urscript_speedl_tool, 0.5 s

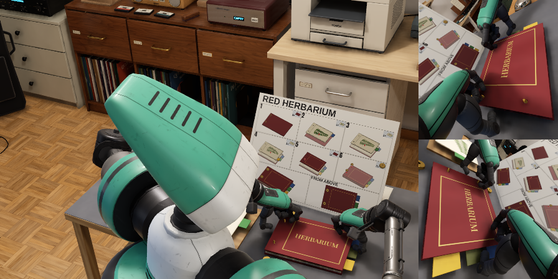R 299 1119 1121, -5 99 9, -50 -10 86, 29, tips 16 16 107, 16 78 107, 6 44 74, -10 40 66, -21 39 60. L 128 1119 1198, 10 99 1, -98 10 -18, 29, tips 16 -16 107, 16 -77 107, 6 -43 74, -10 -41 66, -22 -39 60. Base. Camera 1131, -4 56 83, 100 7 0

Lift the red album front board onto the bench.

speedl(in_tool([0.017, 0.023, 0.002, 0.00, 0.00, 0.00]), a=5) # right
rq_move(176) # right
set_thumb([0.000, 0.000, 0.000]) # right
set_index([0.000, 0.000, 0.000]) # right
set_middle([0.000, 0.000, 0.000]) # right
set_ring([0.000, 0.000, 0.000]) # right
set_little([0.000, 0.000, 0.000]) # right
speedl(in_tool([0.016, -0.022, 0.002, 0.00, 0.00, 0.00]), a=5) # left
rq_move(174) # left
set_thumb([0.000, 0.000, 0.000]) # left
set_index([-0.001, -0.002, 0.000]) # left
set_middle([0.000, 0.000, 0.000]) # left
set_ring([0.000, 0.000, 0.000]) # left
set_little([0.000, 0.000, 0.000]) # left
set_base([0.000, 0.000, 0.000])
